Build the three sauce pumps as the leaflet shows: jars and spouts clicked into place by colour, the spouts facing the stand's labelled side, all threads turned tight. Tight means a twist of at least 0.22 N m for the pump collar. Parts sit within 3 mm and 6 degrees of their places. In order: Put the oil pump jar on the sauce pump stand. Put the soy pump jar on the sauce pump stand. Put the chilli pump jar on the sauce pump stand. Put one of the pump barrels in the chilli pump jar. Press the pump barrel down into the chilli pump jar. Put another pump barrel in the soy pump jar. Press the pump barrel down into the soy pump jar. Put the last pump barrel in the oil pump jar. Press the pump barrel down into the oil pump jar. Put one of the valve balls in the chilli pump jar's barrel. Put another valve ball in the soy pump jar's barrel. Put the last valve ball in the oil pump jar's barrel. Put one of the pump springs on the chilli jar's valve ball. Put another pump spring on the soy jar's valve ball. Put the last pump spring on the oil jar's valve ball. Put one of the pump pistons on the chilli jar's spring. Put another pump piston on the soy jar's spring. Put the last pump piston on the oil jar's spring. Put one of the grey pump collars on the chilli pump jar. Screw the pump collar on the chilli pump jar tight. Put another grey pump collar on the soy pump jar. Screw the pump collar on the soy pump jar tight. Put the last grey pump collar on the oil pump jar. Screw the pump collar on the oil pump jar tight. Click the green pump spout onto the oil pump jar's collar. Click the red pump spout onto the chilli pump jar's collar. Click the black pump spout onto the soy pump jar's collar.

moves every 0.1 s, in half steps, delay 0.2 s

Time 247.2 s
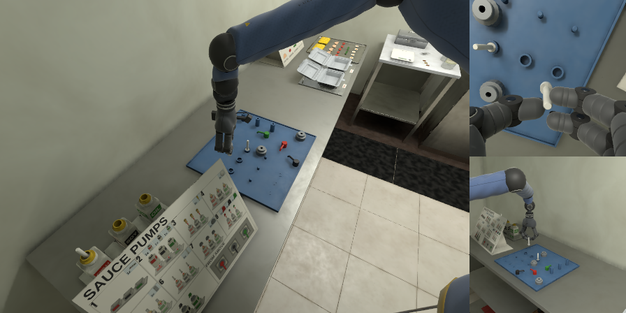C548 R490647395501600499478499402002t500486659i515511661m485510660e586520408

R411470408497500493500e389494436
R411472408499500494500e389500431
R411474408499500494500e391500425
R411472405499500494500e392498417
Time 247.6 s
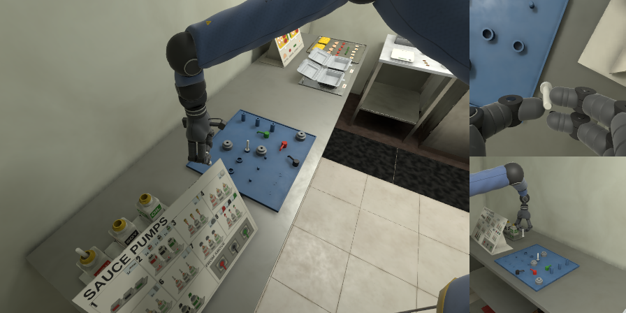C548 R471640376506600497478499402002t500486659i515511661m485510660e564518395

R411472405499500494500
R411472405499500494500
R411472408499500494500
R411474408499500494500
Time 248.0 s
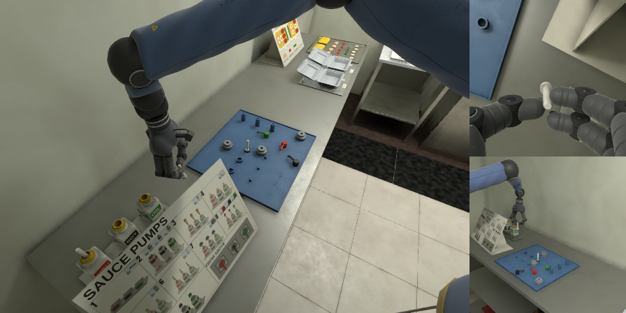C548 R452635357511599496478499402002t500486659i515511661m485510660e543517377

R409476406499500494500e401512373
R409478406501500496500e403512360
R416484411501500496500e413506350
R426494418e421520356
